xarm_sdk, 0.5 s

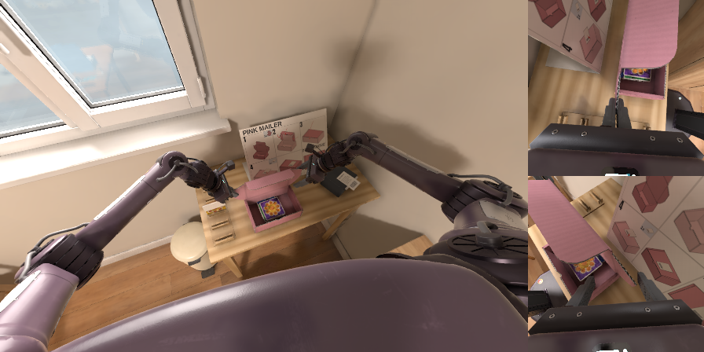R 522 -267 152, 27 51 -82, 88 -47 0, 77. L 509 4 149, 9 -45 -89, -98 -18 -1, 2. Base. Head -14 55. Camera 125 -19 793, 56 -14 -82, -24 -97 0
right.set_servo_cartesian([522.0, -266.7, 151.8, -179.8, -35.1, 61.9])
right.set_gripper_position(595)
left.set_servo_cartesian([508.5, 4.4, 148.6, -179.6, -27.2, -79.7])
left.set_gripper_position(16)
base.move(0.0, 0.0, 0.0)
head.move(-14.1, 54.8)

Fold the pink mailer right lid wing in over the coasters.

right.set_servo_cartesian([521.5, -267.0, 150.6, -179.8, -34.9, 61.7])
right.set_gripper_position(9)
left.set_servo_cartesian([507.1, 4.5, 143.9, -180.0, -27.0, -79.4])
left.set_gripper_position(0)
base.move(-0.1, 0.2, 0.0)
